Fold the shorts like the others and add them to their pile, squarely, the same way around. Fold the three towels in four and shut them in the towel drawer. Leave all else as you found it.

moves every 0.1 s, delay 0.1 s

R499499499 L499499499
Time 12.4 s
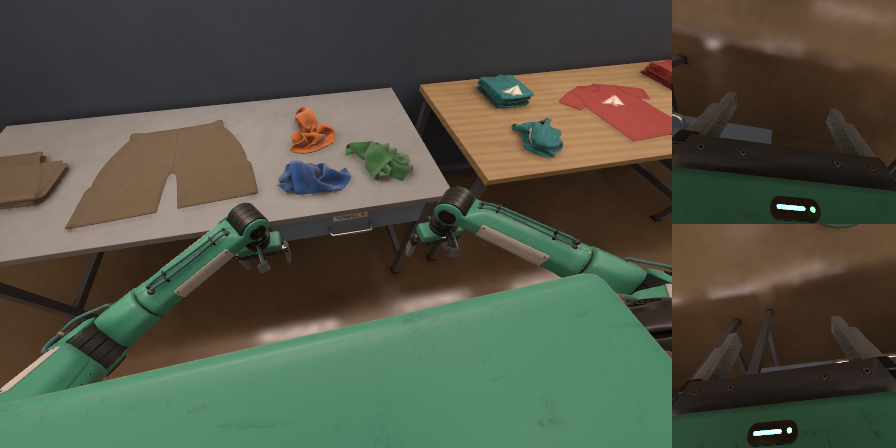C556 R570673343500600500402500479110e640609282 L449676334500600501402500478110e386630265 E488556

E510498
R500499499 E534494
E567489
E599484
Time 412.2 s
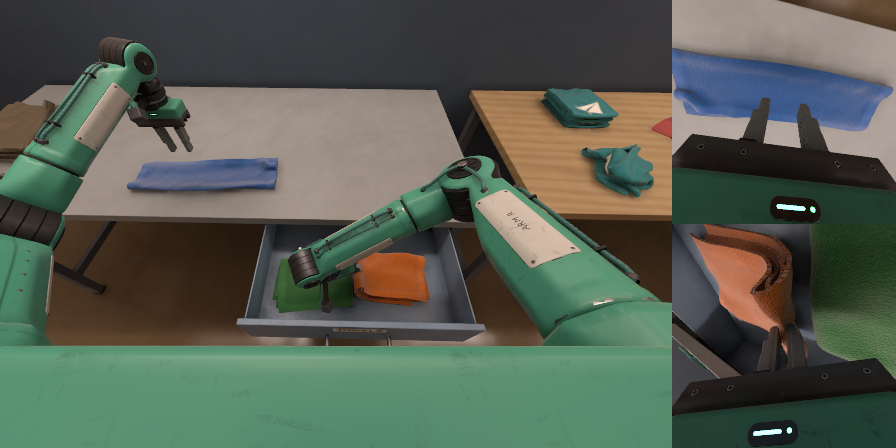C555 R515672332560572534423564502008e561589331 L395611391500600500400500499034e372584305 E500554

hold
hold
hold
hold
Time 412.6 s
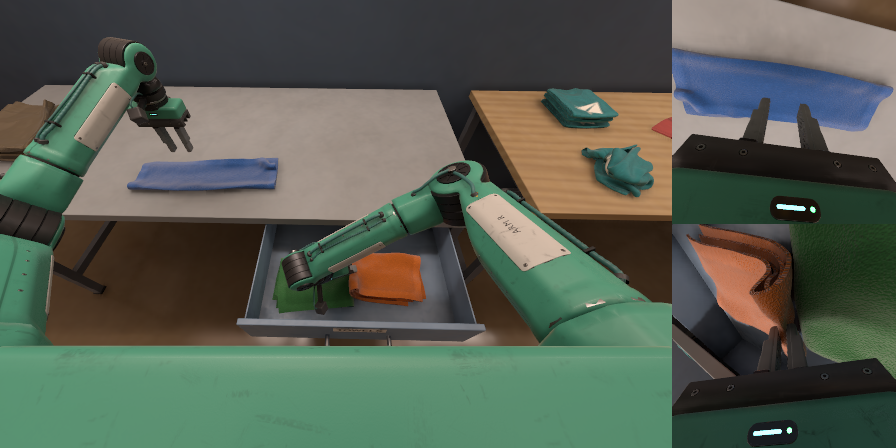C555 R513673332560572535423564501008e560590331 L395611391500600500400500499034e372584305 E500554

R500499499500501499500
R499499499499502497500e491498500
R497498499498502495500
R496497498497502494500e483496500
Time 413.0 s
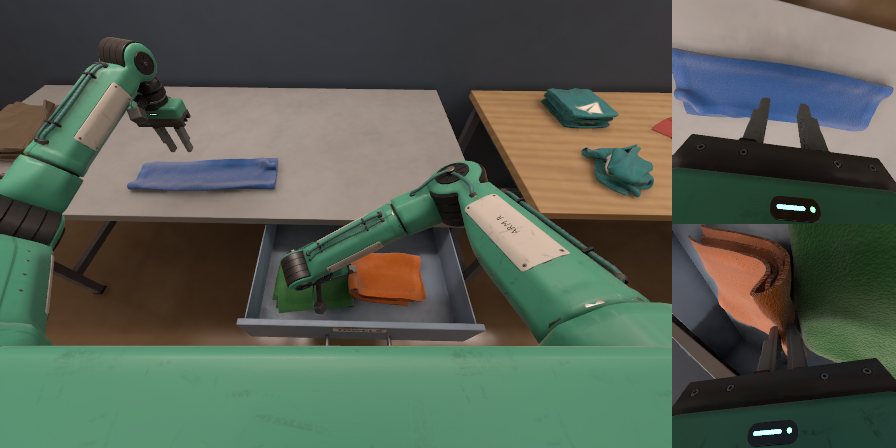C555 R513673332562571533424565502007e558589331 L395611391500600500400500499034e372584305 E500554

R496498497497503494500e483496500
R496497498498503495500e484495500
R496498499497503495500
R496498499497503495500
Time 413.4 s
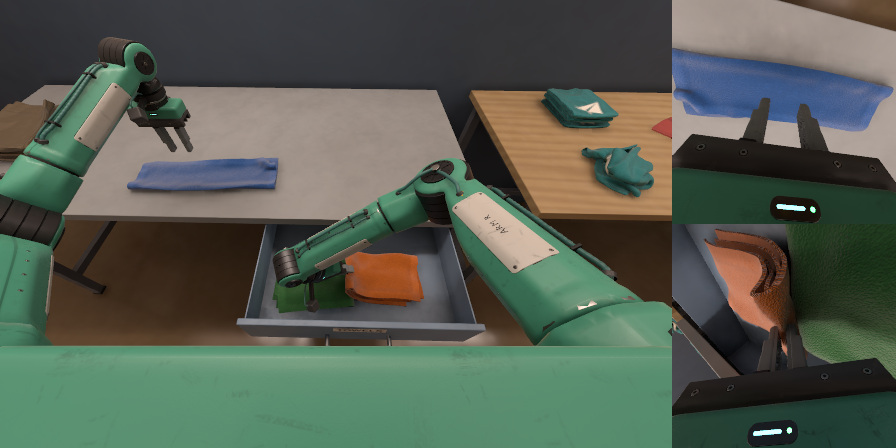C555 R511672331569567527430572502007e550588330 L395611391500600500400500499034e372584305 E500554

R496498498498503495500
R496498498498502495500
R496498498498502495500
R496498497498503495500
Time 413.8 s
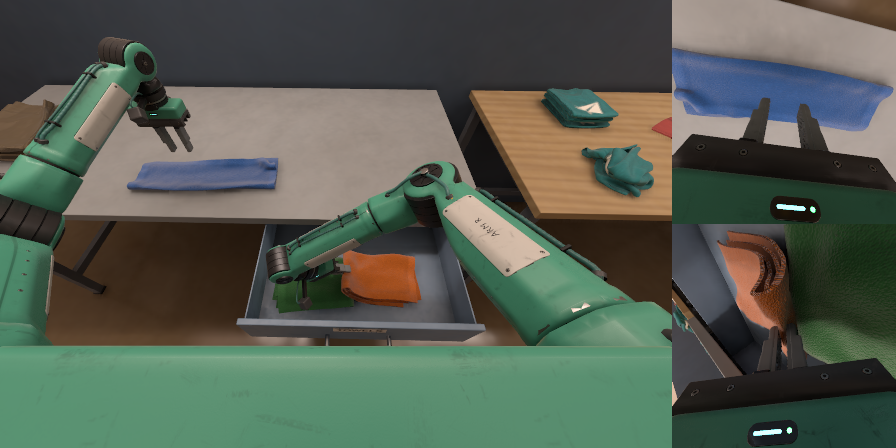C555 R509672331574563523435576502007e547589329 L395611391500600500400500499034e372584305 E500554

R496498498498503495500
R496498499498502495500
R496498498498502496500
R497498498499502497500
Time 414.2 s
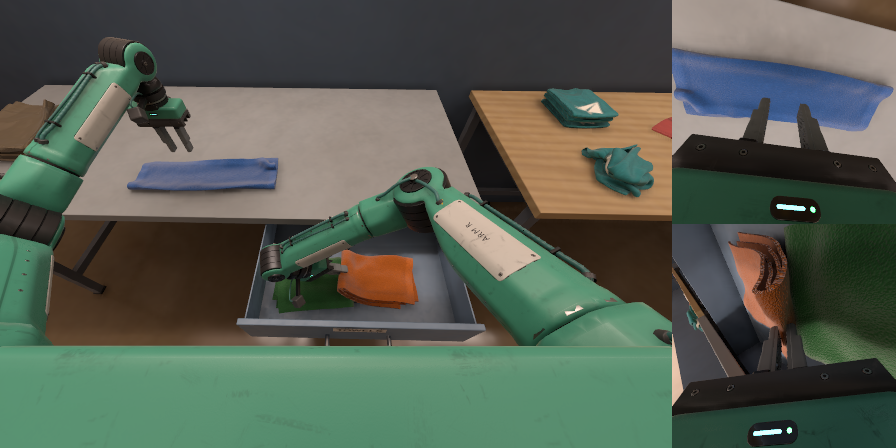C555 R507672331580558518441581502007e542591328 L395611391500600500400500499034e372584305 E500554

hold
hold
hold
hold
hold
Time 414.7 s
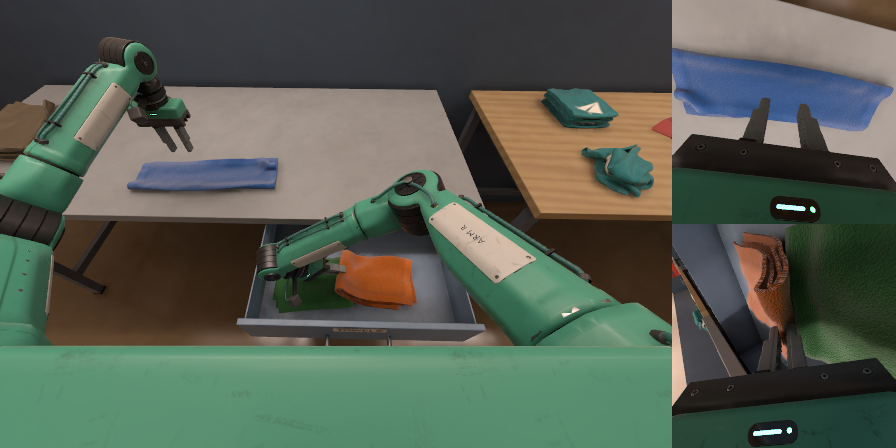C555 R506671330581556516443582502007e541592327 L395611391500600500400500499034e372584305 E500554

R508489499500499504500e508479509
R516479499501498509500e521462517
R520474499501499511500e526454518
R520474499501499510500e527459514
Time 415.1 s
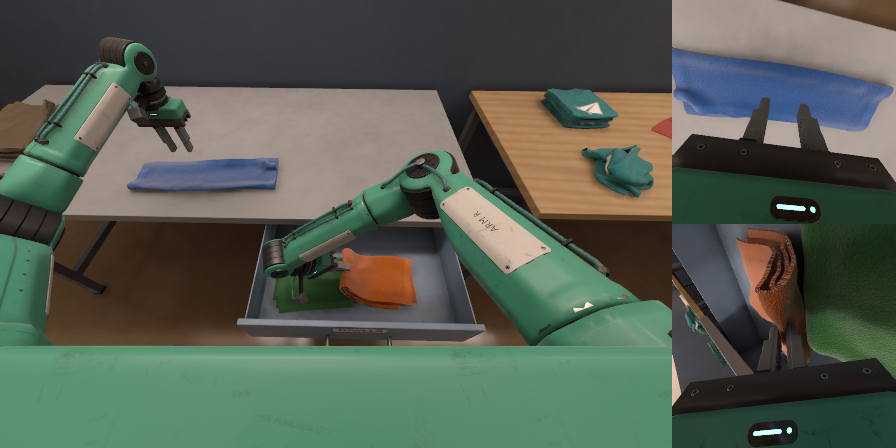C555 R510666330576563518436577501007e545584331 L395611391500600500400500499034e372584305 E500554

R519474499501499510500e531468510
R519475499501499510500e538472508
R520474499501499511500
R520474499501499511500
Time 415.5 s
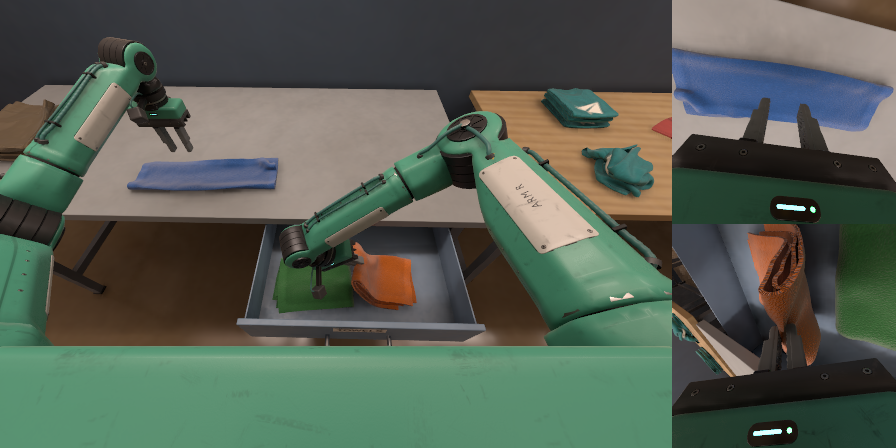C555 R519654330563574521424565501007e562566336 L395611391500600500400500499034e372584305 E500554

R519475499500500511500
R519476499500500511500
R520476499500500511500
R520476499500500511500
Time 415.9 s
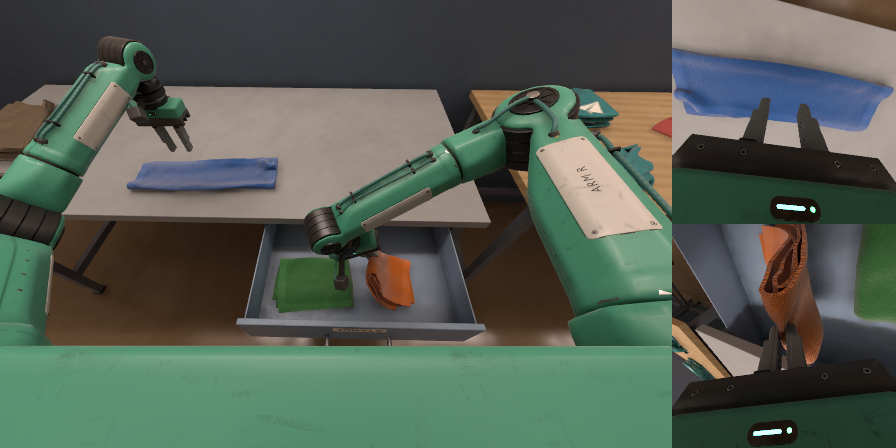C555 R526644330552583522415553501007e576559336 L395611391500600500400500499034e372584305 E500554

R520475499500501511500
R520475499500501511500e545479486
R520476500500500511500
R520476499500500511500
